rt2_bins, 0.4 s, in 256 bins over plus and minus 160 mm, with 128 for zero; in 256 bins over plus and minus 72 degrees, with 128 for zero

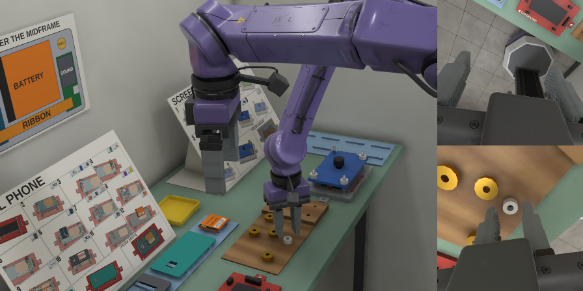R 469 -96 41, 0 0 -100, -90 -44 0, 30. L 518 277 394, 0 0 -100, 0 -100 0, 94. Base. Camera 328 1031 803, 22 -88 -43, -97 -21 -7

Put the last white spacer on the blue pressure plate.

0 128 128 116 128 128 128 174 128 128 128 128 128 128 0 128 128 128
